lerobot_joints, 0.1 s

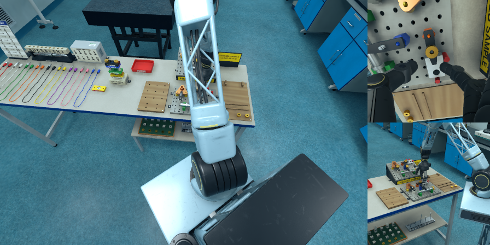R joints 17 42 -24 110 29 34 -6, 566 -365 89, 0 0 -100, 59 -81 1, 42, tips 0 -34 176, 30 111 167, 0 32 178, -30 112 167. Torso joints 626. Camera -2 166 877, 44 -29 -85, -55 -83 0
{"j1.pos": 17.2, "j2.pos": 41.7, "j3.pos": -23.9, "j4.pos": 110.0, "j5.pos": 28.7, "j6.pos": 33.9, "j7.pos": -6.1, "grip.pos": 27, "thumb_x.pos": 0.0, "thumb_y.pos": -33.6, "thumb_z.pos": 175.5, "index_x.pos": 30.3, "index_y.pos": 110.8, "index_z.pos": 167.4, "middle_x.pos": 0.0, "middle_y.pos": 31.5, "middle_z.pos": 177.9, "ring_x.pos": -30.3, "ring_y.pos": 112.0, "ring_z.pos": 167.3, "t1.pos": 626.0}

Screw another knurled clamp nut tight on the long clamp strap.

{"j1.pos": 23.8, "j2.pos": 39.1, "j3.pos": -21.2, "j4.pos": 114.2, "j5.pos": 26.2, "j6.pos": 31.0, "j7.pos": -17.5, "grip.pos": 30, "thumb_x.pos": 0.0, "thumb_y.pos": -35.4, "thumb_z.pos": 175.4, "index_x.pos": 30.3, "index_y.pos": 122.8, "index_z.pos": 158.4, "middle_x.pos": 0.0, "middle_y.pos": 33.8, "middle_z.pos": 177.8, "ring_x.pos": -30.3, "ring_y.pos": 123.0, "ring_z.pos": 158.3, "t1.pos": 626.0}
